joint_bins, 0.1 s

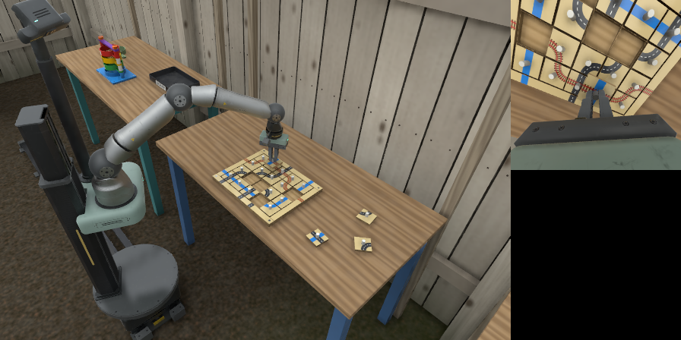R joints -5 49 -16 63 14 69 -66, 697 -33 866, 0 1 -100, -82 57 0, 10. Torso joints 412. Base. Camera 284 -1169 1809, 22 74 -64, 96 -28 0

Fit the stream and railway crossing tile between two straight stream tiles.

138 133 129 117 128 133 121 1 128 128 128 128
